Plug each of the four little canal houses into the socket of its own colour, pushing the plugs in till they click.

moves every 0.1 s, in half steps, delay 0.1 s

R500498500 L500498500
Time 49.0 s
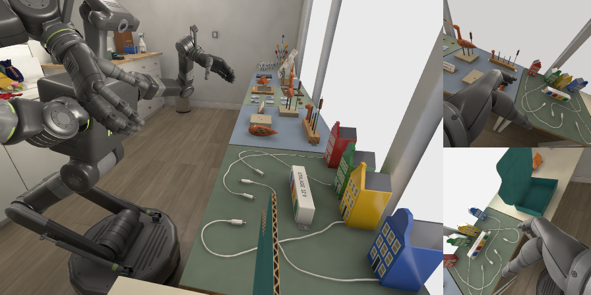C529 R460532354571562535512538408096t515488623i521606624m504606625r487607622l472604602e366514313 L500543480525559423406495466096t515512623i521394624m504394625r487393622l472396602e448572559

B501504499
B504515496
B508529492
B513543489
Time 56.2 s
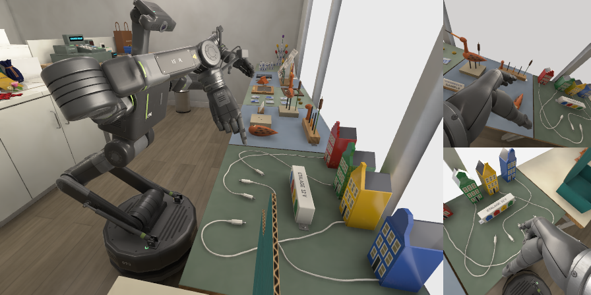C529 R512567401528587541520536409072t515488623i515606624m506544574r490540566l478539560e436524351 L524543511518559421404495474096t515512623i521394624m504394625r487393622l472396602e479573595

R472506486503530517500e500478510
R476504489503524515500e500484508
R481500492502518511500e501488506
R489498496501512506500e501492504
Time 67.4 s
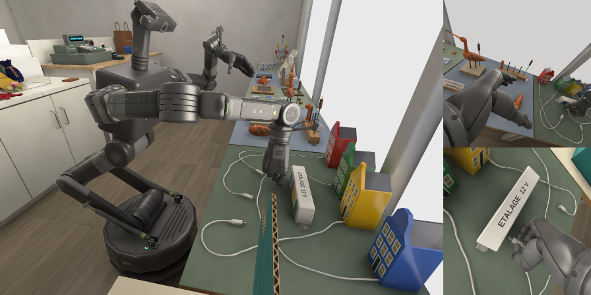C529 R549608397508591541479542412000t517537605i519557607m507545563r490543555l478542551e475540378 L525543512518559421404495474096t515512623i521394624m504394625r487393622l472396602e479572595

R498498500
hold
hold
R502502500499502496500
R508506502500502492500
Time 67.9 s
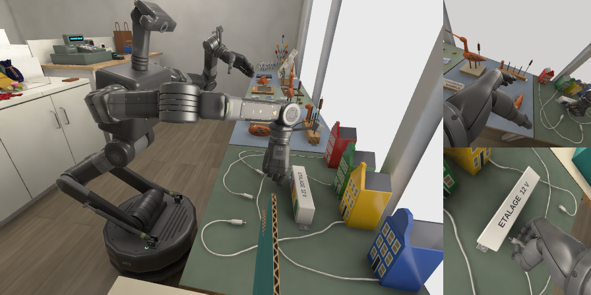C529 R549608397508591541479542412000t517537605i519557607m507545563r490543555l478542551e475540378 L525543512518559421404495474096t515512623i521394624m504394625r487393622l472396602e479573595

R508506500499502494500
R509500498
R511496498
R515496499
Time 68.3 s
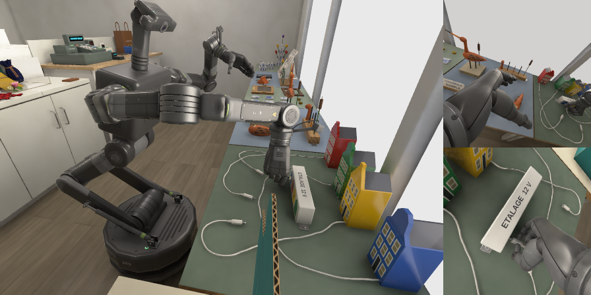C529 R551610397512591541479542412000t517537605i519557607m507545563r490543555l478542551e476541378 L525543512518559421404495474096t515512623i521394624m504394625r487393622l472396602e479573595

R526494501
R536492503t504521487i506475478
R532492504
R519492506t505523484i506476482
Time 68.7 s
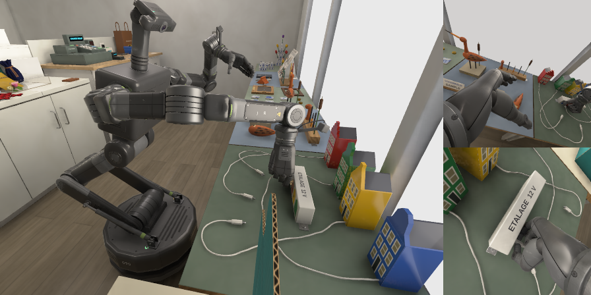C529 R555610396511591541478542412000t515538604i518558607m507545563r490543555l478542551e479544384 L524543511518559421404495474096t515512623i521394624m504394625r487393622l472396602e479573594

hold
hold
R502494502t504512493i503485492
R492498498t501500500i500499500
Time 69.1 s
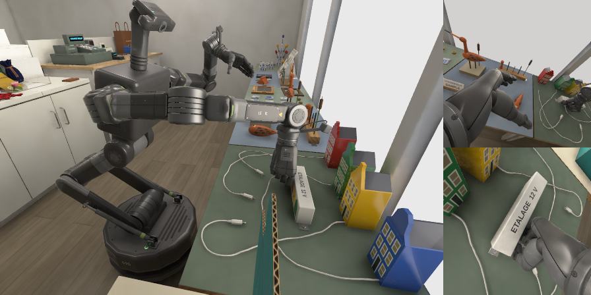C529 R556610396511591541478542412000t514538605i518559608m507545563r490543555l478542551e479543383 L524543511518559421404495474096t515512623i521394624m504394625r487393622l472396602e479573594

R492498498t500499500i500500499
Rt500498500i500500499
Rt500498500i500501499
Rt500497501i500501500
